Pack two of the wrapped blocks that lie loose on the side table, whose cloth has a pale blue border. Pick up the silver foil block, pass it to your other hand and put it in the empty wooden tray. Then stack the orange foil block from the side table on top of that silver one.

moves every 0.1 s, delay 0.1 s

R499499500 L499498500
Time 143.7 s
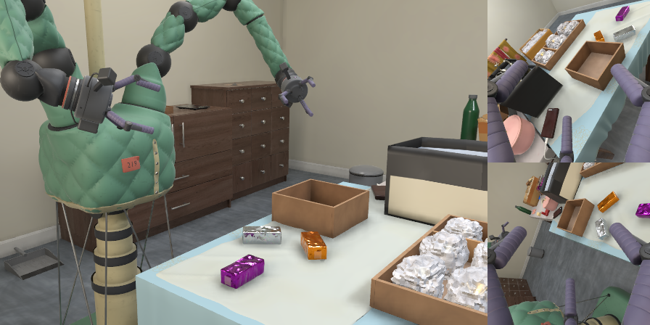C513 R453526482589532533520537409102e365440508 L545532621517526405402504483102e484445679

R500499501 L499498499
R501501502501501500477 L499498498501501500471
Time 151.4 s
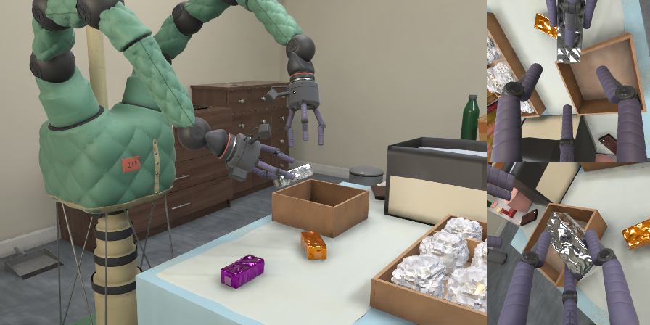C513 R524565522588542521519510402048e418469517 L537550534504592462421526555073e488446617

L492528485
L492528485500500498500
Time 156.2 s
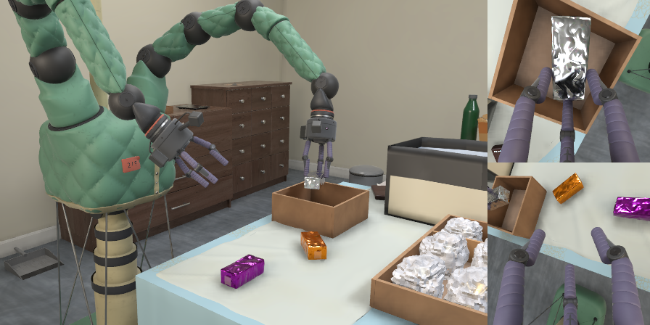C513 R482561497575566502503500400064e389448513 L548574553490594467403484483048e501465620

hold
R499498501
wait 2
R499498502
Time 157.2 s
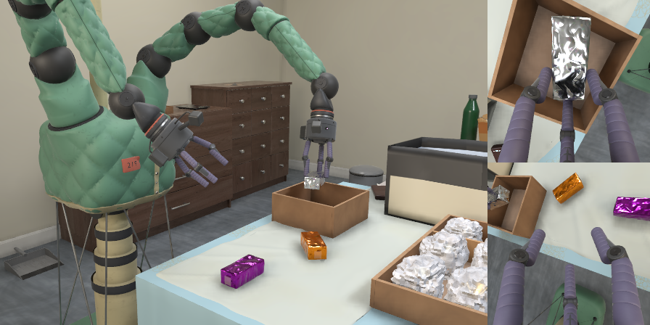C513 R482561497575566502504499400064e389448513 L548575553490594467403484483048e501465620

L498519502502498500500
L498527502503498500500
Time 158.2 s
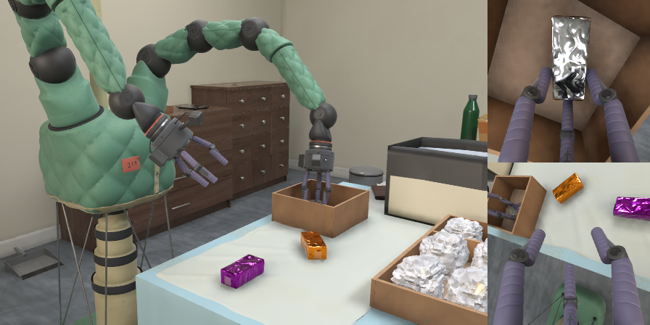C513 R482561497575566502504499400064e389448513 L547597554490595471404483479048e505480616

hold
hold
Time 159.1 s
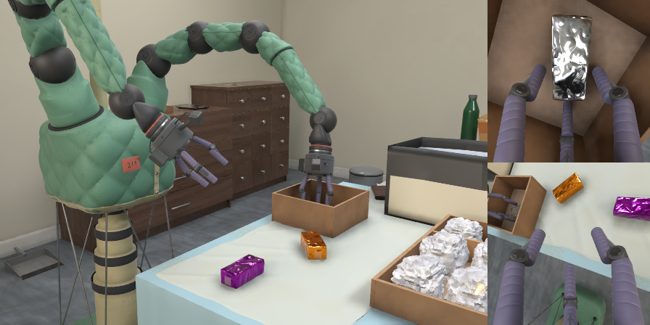C513 R482561497575566502504499400064e389448513 L548599554490595471404484479064e505482616

L499492500
L499484500
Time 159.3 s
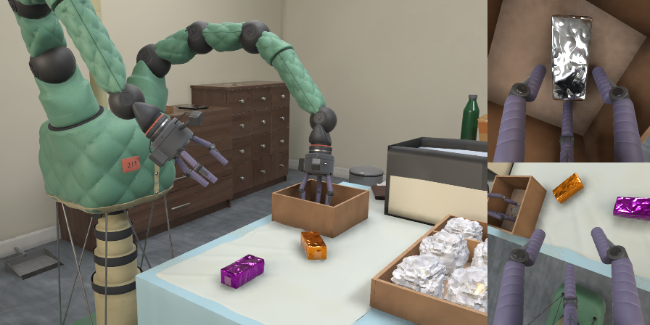C513 R482561497575566502504499400064e389448513 L548598554490595471404484479064e505482616

L499472501
L499463501
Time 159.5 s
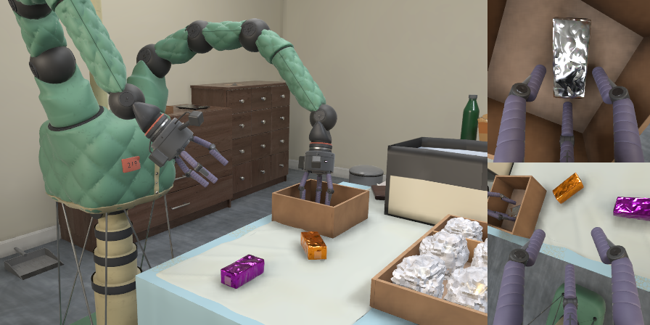C513 R482561497575566502504499400064e389448513 L548596554490595471404484479064e505481616

L498457499500501499500
L498456495499502499515
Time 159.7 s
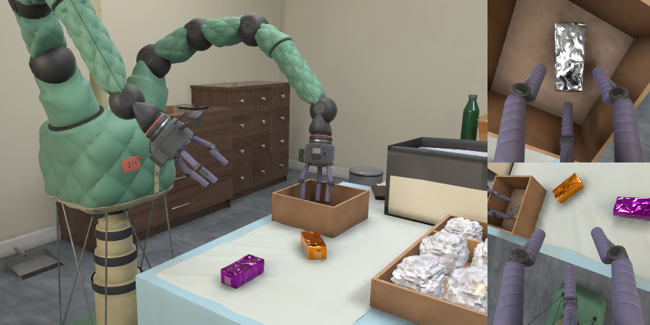C513 R482561497575566502504499400064e389448513 L548590554491595470404484479064e504476617

L496458486498505496500
L494460474495510494500
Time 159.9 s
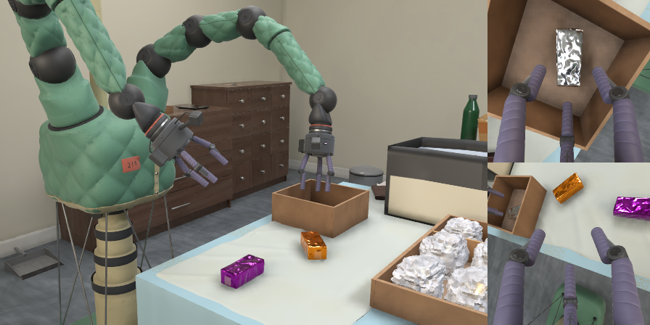C513 R481561497575566502504499400064e389448513 L547583553491595470403485480064e502471618

L490462456493516490500
L488465441490521486500
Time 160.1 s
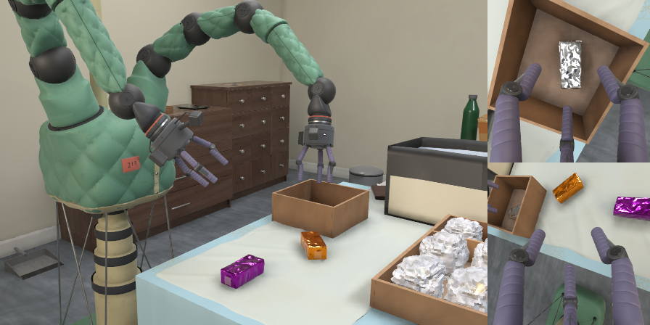C513 R482561497575566502504499400064e389448513 L547577548493595468402488486079e501467617

L485476427489525483500
L483490420489527482500
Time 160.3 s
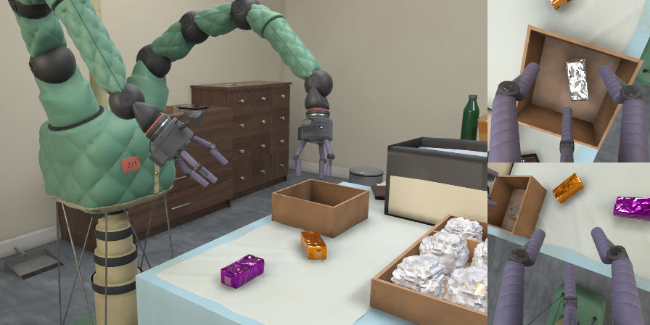C513 R482561497575566502504499400064e389448513 L545571538497593464400496499079e498464614

L482509420490526483500
L484523426491522484500
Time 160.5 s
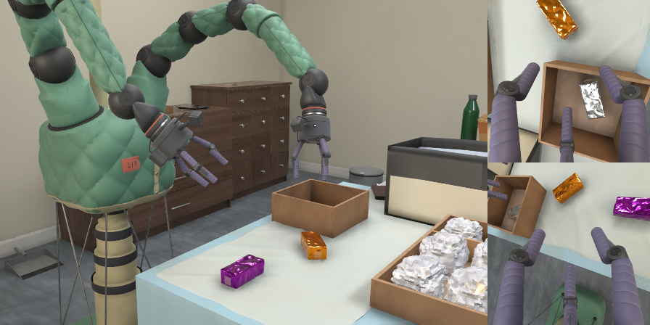C513 R481561497575566502504499400064e389448513 L542570525500591459401507515079e496465608

L486530439492517487500
L489529454494513489500
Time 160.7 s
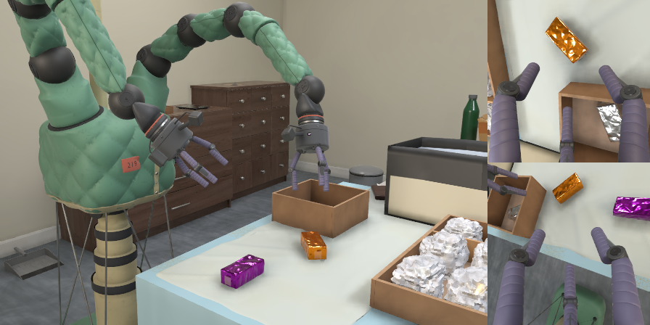C513 R482561497575566502504499400064e389448513 L540574512502589455405516526079e494470601

L493520470496508493500
L496512484497505496500
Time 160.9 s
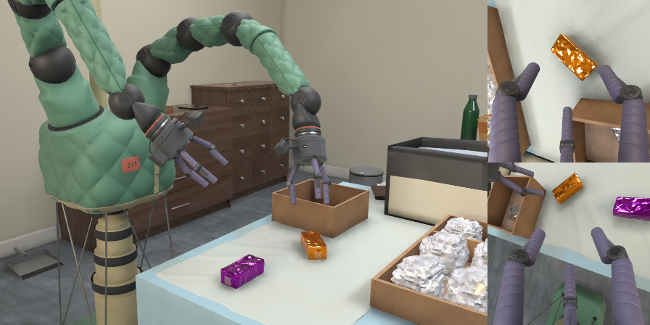C513 R482561497575566502504499400064e389448513 L538579504504587452408522533079e493477595

L498505493498502498500
hold
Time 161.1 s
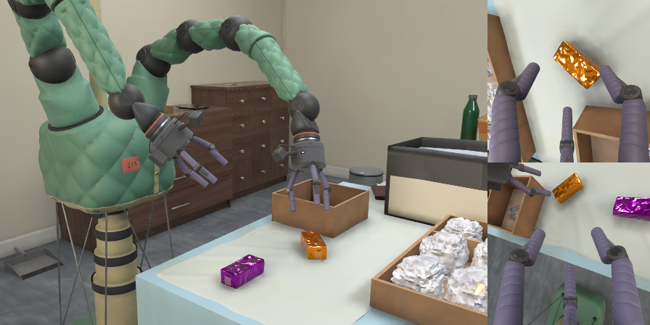C513 R481561497575566502504499400064e389448513 L538581502505587451410525535079e492480593

hold
hold
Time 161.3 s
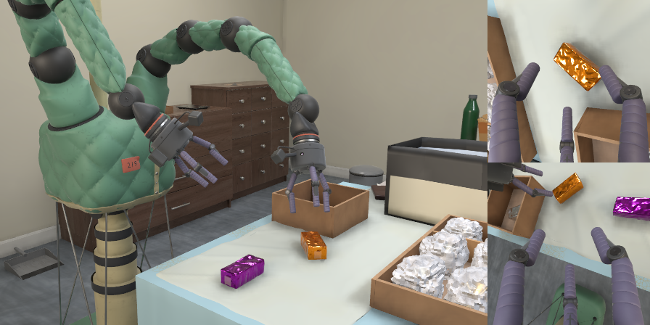C513 R481561497575566502504499400064e389448513 L538581501505586450410525535079e492481592

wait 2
L500498502
hold
L500498502
L500498502
hold
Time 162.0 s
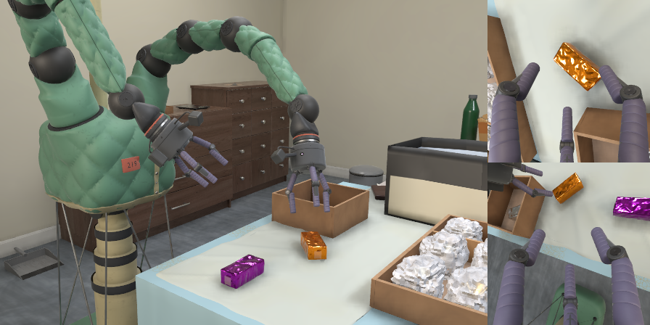C513 R481561497575566502504499400064e389448513 L538581501505586450410525535079e492481592

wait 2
L500503499
L500509496
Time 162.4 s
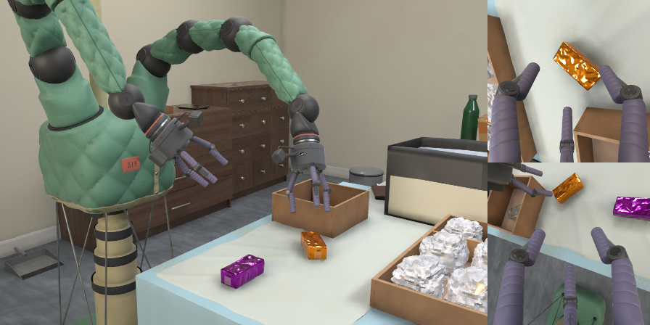C513 R481561497575566502504499400064e389448513 L538581502505586450410525535079e492481592

L499517492
L499524489
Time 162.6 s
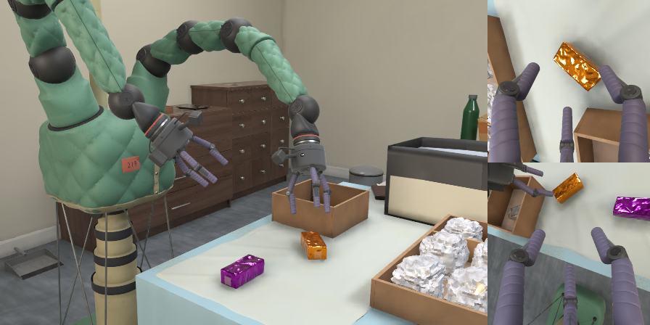C513 R481561497575566502504499400064e389448513 L538583501505586450410525535079e492482592

L500527487500500500500
L500527486
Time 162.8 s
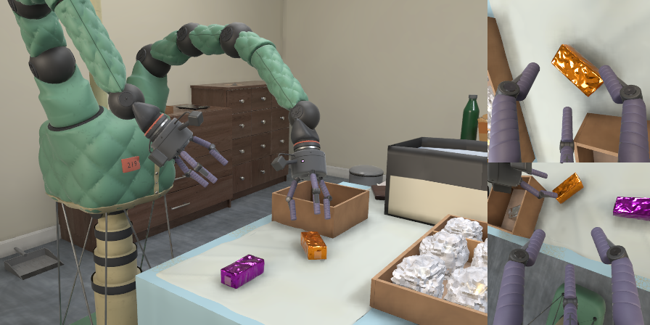C513 R481561497575566502504499400064e389448513 L538586499505587450410525535079e492486590

L501524487
L500520490
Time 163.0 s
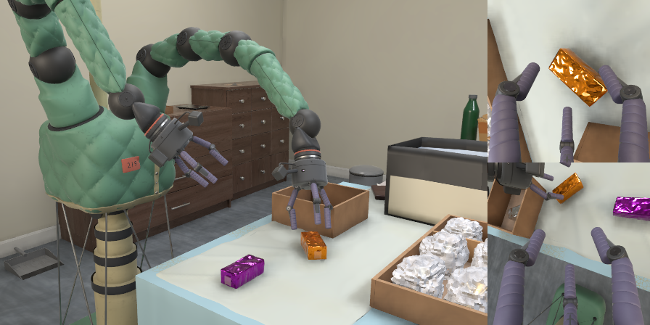C513 R481561497575566502504499400064e389448513 L538591497504587450410525535079e491492588

L500512493
L500506496
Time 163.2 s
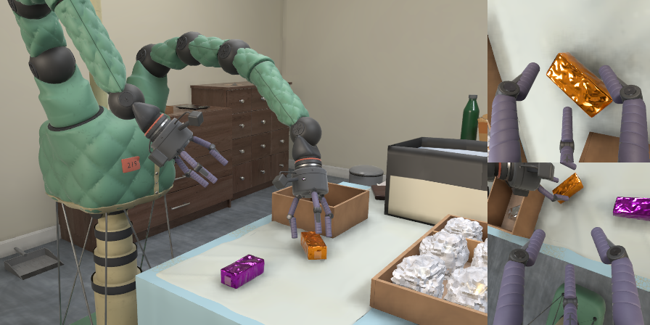C513 R481561497575566502504499400064e389448513 L538595494504587450410525535079e491498586

L500501499
hold
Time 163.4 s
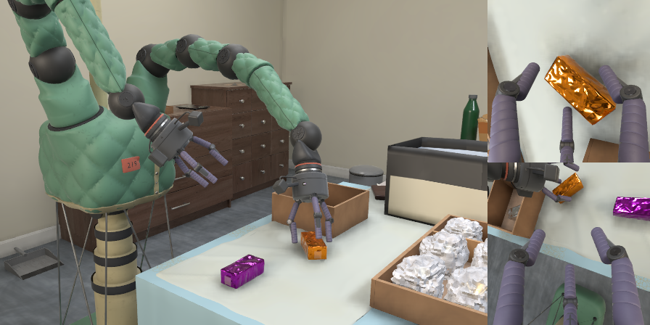C513 R481561497575566502504499400064e389448513 L539597493505587450410525535079e490500585

hold
L499498501500500500466
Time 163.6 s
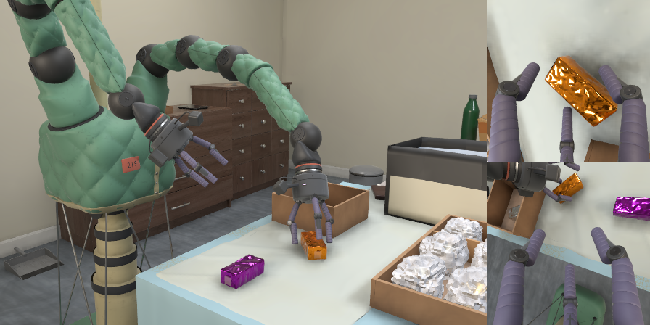C513 R481561497575566502504499400064e389448513 L539597493505587450410525535079e490501585

hold
hold
hold
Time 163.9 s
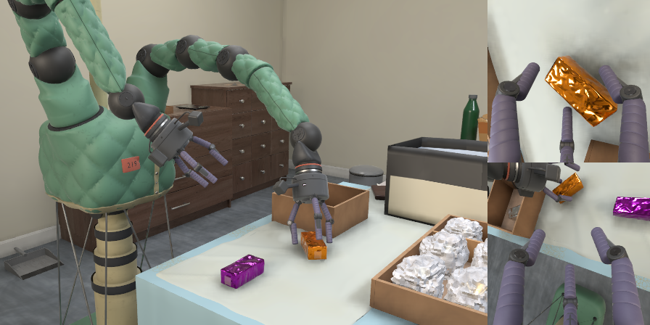C513 R481561497575566502504499400064e389448513 L538597493505587450410525535078e490501585

hold
hold
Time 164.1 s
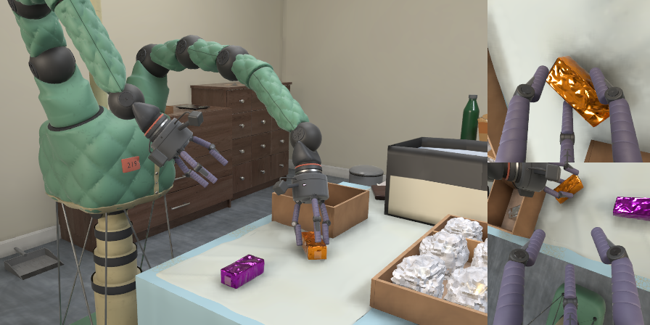C513 R481561497575566502504499400064e389448513 L538597493505587450410525535049e490501585

hold
hold
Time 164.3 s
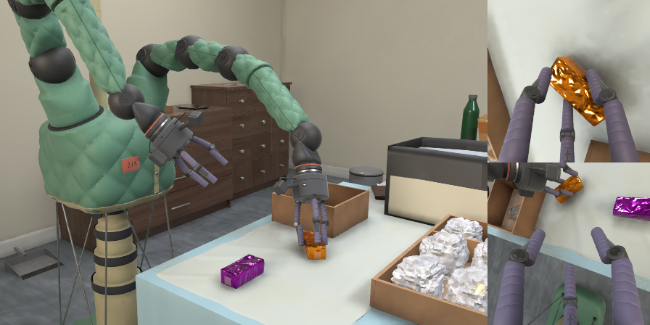C513 R481561497575566502504499400064e389448513 L538597493505587450410525535048e490501585

L500492503
L499484505
L499471507
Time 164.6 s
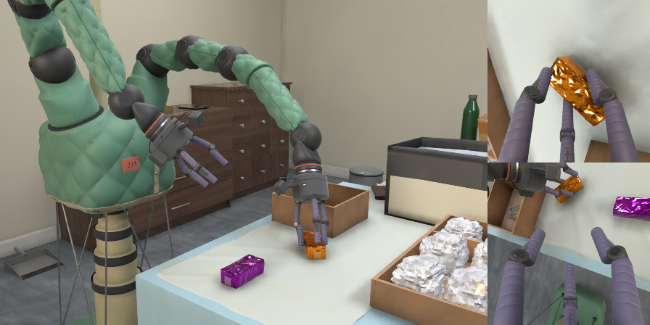C513 R481561497575566502504499400064e389448513 L538597493505587450410525535048e490501585

L499461509
L499452511
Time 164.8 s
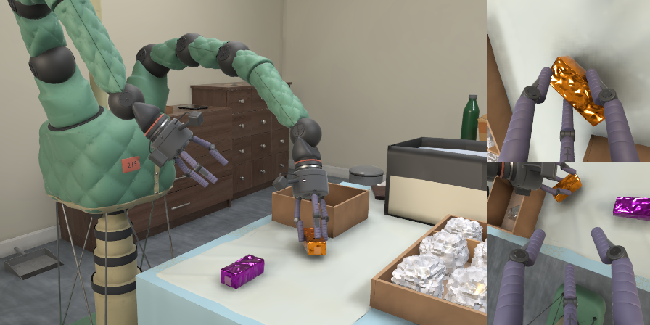C513 R481561497575566502504499400064e389448513 L538594494505587450410525535048e490497586

L499449514500501500500
L500451520501503500500
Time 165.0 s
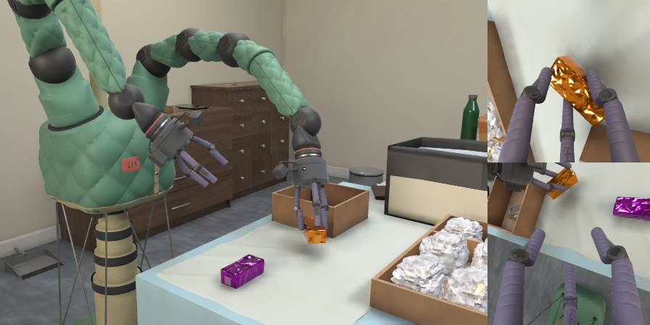C513 R481561497575566502504499400064e389448513 L538587495505587450410525535048e491489588

L502458529502505500500
L505470541503509501500
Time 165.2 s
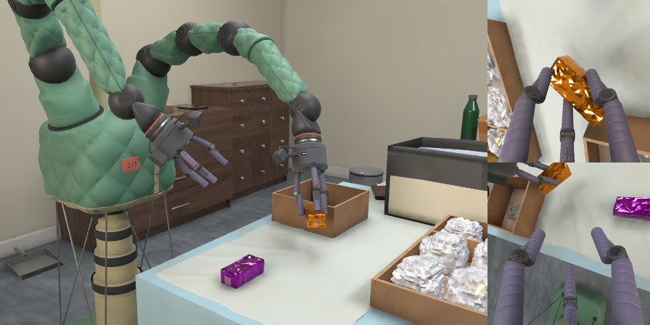C513 R481561497575566502504499400064e389448513 L538578498505587450410525536048e491481590

L507482553503513501500
L509493563502517501500
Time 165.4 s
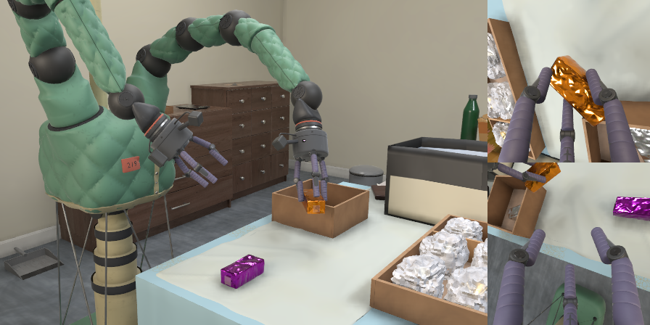C513 R481561497575566502504499400064e389448513 L539573503503587451412525540048e492475595

L510500570501518501500
L511502572499518501500
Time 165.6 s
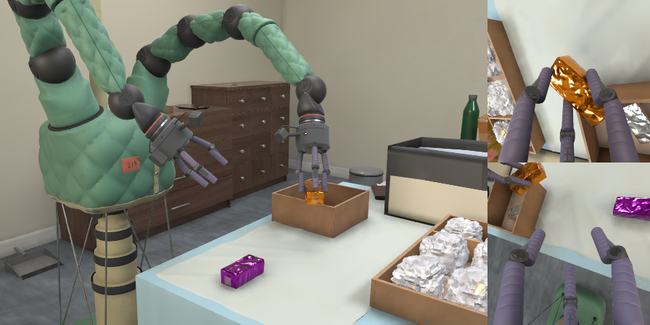C513 R481561497575566502504499400064e389448513 L540571513498588453415524548048e494471601

L510503569499517501500
L509503559498514501500
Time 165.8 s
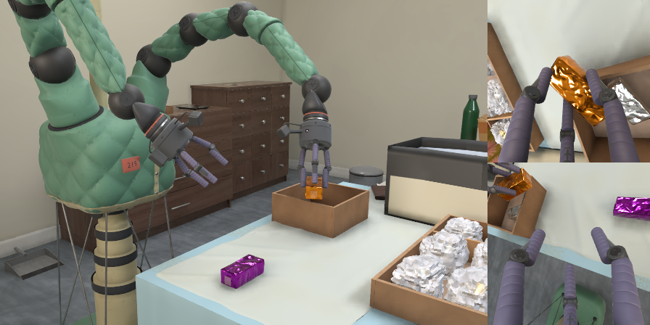C513 R481561497575566502504499400064e389448513 L542572525493588453421524556048e497469608

L507502547498511500500
L504501531498507500500
